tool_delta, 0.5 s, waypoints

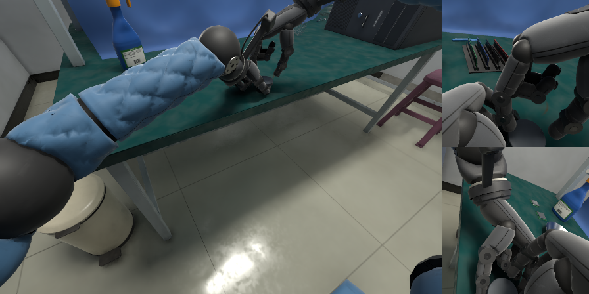R 117 189 450, 0 100 -8, -99 1 12, 22, tips 17 19 124, 26 71 125, 6 44 75, -13 40 66. L 107 230 445, 71 68 19, 35 -10 -93, 19, tips 16 -22 123, 26 -69 125, 6 -45 63, -14 -42 56. Camera 243, 0 73 68, 100 0 0

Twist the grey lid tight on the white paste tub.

R503502504494474440501t500501500i500502500m500500501r500500501 L499500501500500500485t508463487i497536483m500500500r500500500
